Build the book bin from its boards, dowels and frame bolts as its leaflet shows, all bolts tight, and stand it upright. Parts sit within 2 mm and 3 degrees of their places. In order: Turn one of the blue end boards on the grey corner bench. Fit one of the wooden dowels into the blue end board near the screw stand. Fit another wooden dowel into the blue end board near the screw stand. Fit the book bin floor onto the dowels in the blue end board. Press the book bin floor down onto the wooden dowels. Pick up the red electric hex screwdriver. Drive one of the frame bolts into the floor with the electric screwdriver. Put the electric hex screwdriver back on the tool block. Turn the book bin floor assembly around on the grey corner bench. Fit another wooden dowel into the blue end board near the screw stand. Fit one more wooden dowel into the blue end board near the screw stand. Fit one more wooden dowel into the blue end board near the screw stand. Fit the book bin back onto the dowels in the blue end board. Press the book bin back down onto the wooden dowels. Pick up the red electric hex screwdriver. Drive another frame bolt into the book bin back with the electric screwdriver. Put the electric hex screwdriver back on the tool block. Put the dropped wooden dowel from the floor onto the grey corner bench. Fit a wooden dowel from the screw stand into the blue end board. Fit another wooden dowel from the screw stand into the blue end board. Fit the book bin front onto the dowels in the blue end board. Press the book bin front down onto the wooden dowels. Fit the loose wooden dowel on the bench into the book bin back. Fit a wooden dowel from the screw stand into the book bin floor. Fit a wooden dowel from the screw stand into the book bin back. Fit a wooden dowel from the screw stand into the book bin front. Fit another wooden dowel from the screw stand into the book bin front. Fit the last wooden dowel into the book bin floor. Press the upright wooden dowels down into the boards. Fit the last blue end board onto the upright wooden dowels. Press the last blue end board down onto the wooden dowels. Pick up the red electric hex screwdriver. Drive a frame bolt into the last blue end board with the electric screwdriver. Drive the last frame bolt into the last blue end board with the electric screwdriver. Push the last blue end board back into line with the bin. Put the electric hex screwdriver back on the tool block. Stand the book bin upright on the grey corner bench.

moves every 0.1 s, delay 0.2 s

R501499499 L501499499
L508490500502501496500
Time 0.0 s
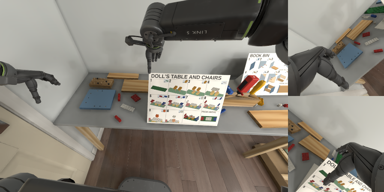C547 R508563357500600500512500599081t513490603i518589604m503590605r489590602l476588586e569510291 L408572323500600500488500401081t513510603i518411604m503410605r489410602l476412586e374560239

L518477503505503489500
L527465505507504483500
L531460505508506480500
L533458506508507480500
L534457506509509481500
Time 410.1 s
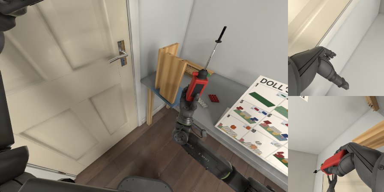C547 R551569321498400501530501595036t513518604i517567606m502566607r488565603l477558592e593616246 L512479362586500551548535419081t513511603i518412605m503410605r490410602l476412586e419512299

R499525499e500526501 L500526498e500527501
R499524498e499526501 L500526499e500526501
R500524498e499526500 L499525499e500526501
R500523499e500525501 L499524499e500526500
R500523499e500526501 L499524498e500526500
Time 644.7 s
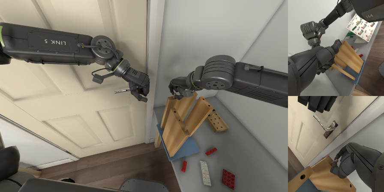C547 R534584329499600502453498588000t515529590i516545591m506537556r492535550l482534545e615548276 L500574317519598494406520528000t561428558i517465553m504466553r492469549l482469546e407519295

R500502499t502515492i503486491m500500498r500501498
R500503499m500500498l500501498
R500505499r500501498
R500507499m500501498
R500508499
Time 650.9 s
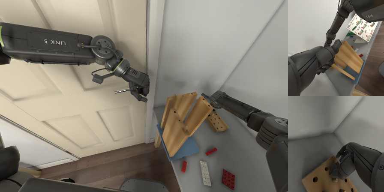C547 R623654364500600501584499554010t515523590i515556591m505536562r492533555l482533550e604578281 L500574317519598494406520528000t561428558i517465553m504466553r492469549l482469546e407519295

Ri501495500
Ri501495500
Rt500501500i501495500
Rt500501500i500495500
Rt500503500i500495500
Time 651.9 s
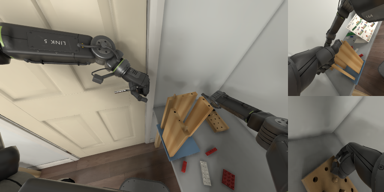C547 R623654364500600501584499554000t515529590i516546592m505536562r492533555l482533550e605578281 L500574317519598494406520528000t561428558i517465553m504466553r492469549l482469546e407519295

Rt501506497m500500497r500500498l501500498
Ri500494497r500500498
Rt500507497i501493497m500500497r500500498l501501498
Rr499500498l500500498
Rt501507497m500500497r499500498
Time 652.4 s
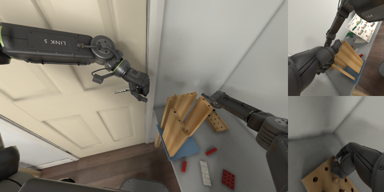C547 R623654364500600501584499554000t515530590i516545591m505536558r492534551l483533547e604578281 L500574317519598494406520528000t561428558i517465553m504466553r492469549l482469546e407519295

Rr500500498l500500498
R499497499i501494496m500500498r500501498
R499495499t501506498i501495497m500501498
R499492499l500501499e501494501
R500491499r500501499e501493502
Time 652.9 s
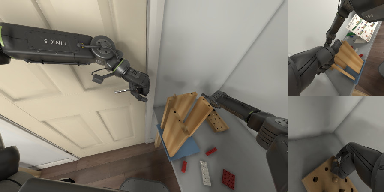C547 R623653364500600501584499554000t515530590i516545592m505536554r492534548l482533544e605578281 L500574317519598494406520528000t561428558i517465553m504466553r492469549l482469546e407519295

R500490499
R500489498m500501500r500501499l500501499
R499488498
R499486499
R499484499t500504498i501496498r499501500
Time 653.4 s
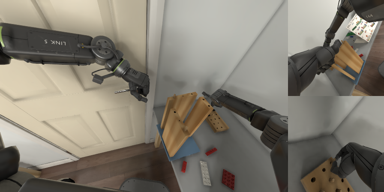C547 R623650364500600501584499554000t515531590i516544591m505538553r492535547l482535543e606576281 L500574317519598494406520528000t561428558i517465553m504466553r492469549l482469546e407519295

R500483499
R499487499
hold
hold
hold
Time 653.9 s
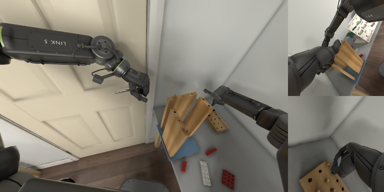C547 R623644364500600501584499554000t515533589i517542590m505538553r491536547l482535542e608573280 L500574317519598494406520528000t561428558i517465553m504466553r492469549l482469546e407519295

Rt500501500i500499500
Rm500499502r500499501l500499502
Rm500499503r500499502
Ri500498499r500499503l501499503
Rm500500502r500500501l501500501
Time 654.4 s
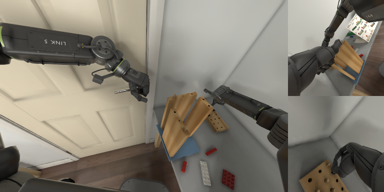C547 R623644364500600501584499554000t515533590i517542591m505538554r491535548l482534543e609573280 L500574317519598494406520528000t561428558i517465553m504466553r492469549l482469546e407519295

R499500499t500499500i499501500m500500502r500500502l501500501
R499502499t500494501i499508501m500500504r500499504l501499502
R499503499t499491501i498513501r500500503l500499505
R499504499t500492500r500500503
R499504500499500500500i499507500m500500502r500500502
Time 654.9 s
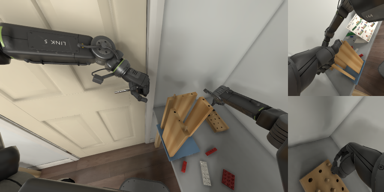C547 R623644364500600501584499554000t515530590i516546591m505537558r491534552l482533546e608573280 L500574317519598494406520528000t561428558i517465553m504466553r492469549l482469546e407519295

R499504500m500500502
R499508500m500500503r500500501
R499513499r500500501
R500515498
R499515498r500499501
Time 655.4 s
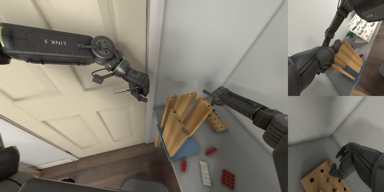C547 R623647365500600500584500554010t515523590i515555592m505537561r491534554l482533550e607574281 L500574317519598494406520528000t561428558i517465553m504466553r492469549l482469546e407519295

R499512499
R499510499
hold
hold
hold
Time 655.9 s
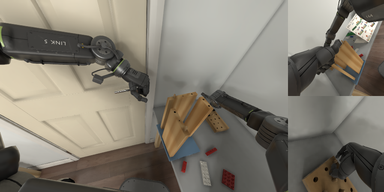C547 R623654364500600500584500554010t515523590i515556592m505537563r491534556l482533550e604578282 L500574317519598494406520528000t561428558i517465553m504466553r492469549l482469546e407519295

hold
Rt500505500i500495500
hold
Ri501495500
Ri501495500
Ri501495500
Rt500501500i500495500
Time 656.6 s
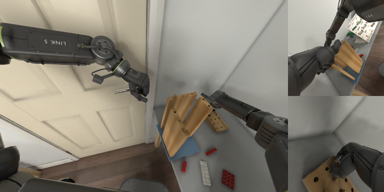C547 R623654364500600500584500554005t515527590i515552592m505537563r491534556l482533550e604578282 L500574317519598494406520528000t561428558i517465553m504466553r492469549l482469546e407519295

Rt500502500i500495499
Rt500499500i500499499
Rt500502499i500497498m500500499r500500499
Rt500505497i501495497m500500497r500500498l500500498
Rt501508496i501493496r500500497l501500498
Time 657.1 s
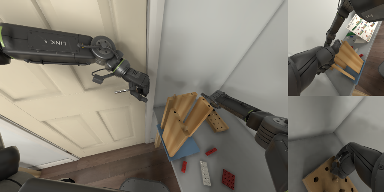C547 R623654364500600500584500554001t515528591i515546592m505537563r491534556l482533550e604578282 L500574317519598494406520528000t561428558i517465553m504466553r492469549l482469546e407519295

Rm500500497
Rt501507497i501493497m500500497r500500498l501501498
Rr500500498
Rm500500497r500500498l500500498
Rr500500498l500500498
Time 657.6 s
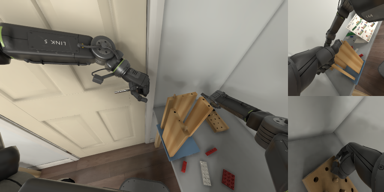C547 R623654364500600500584500554000t514529590i516545591m505537559r492533553l482533548e604578282 L500574317519598494406520528000t561428558i517465553m504466553r492469549l482469546e407519295

hold
Rm500500498r500500498l500500498
hold
R499497499t501506498i501494497m500500498r500501498l500501498
R499495499m500500498
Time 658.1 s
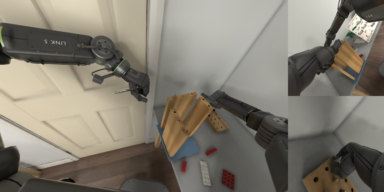C547 R623654364500600500584500554000t514529590i516545592m505537556r492533550l482534545e604578282 L500574317519598494406520528000t561428558i517465553m504466553r492469549l482469546e407519295

R499492499t501505498i501495497m500501498
R499491499r500501499l500501499
R499490498
R500489498r500501499
R500487498r500501499
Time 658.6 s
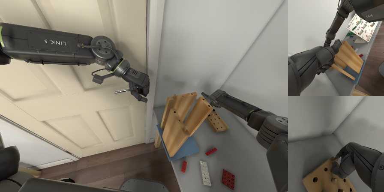C547 R623652365500600500584500554000t515529590i516545592m505538553r492534548l482535543e605577282 L500574317519598494406520528000t561428558i517465553m504466553r492469549l482469546e407519295

R499485499
R499483499
R499483499
R500488499
hold
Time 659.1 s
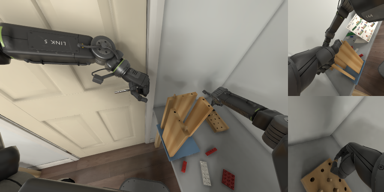C547 R623647364500600500584500554000t515529590i516545592m505538552r492536547l482535542e607575280 L500574317519598494406520528000t561428558i517465553m504466553r492469549l482469546e407519295

hold
hold
R503487492498493500500
R506474485495486501500t500504498i501496497e520481483
R507464480494481501500
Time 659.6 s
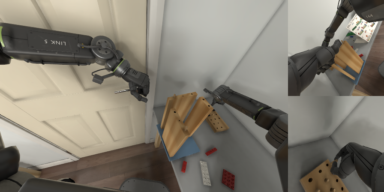C547 R623644364500600500584500554000t515529590i516545592m505538552r492536547l482535542e608573280 L500574317519598494406520528000t561428558i517465553m504466553r492469549l482469546e407519295

R505461478493479501500i501496498m500500501r500500501l500500501
R501460479494478501500
R497459480495478502500m500499501l501499501
R492459481496478503500m500499501
R488459481497478503500
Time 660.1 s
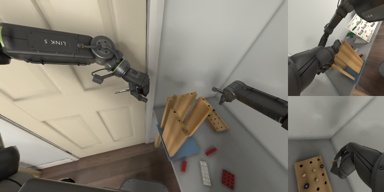C547 R625630357501600492567505574000t514529590i516545592m505538553r492536547l481535543e618565270 L500574317519598494406520528000t561428558i517465553m504466553r492469549l482469546e406519295

R484460482497478503500
R480460483498478504500
R476460485499478505500
R472461486500478505500
R468462487501478505500e506487488
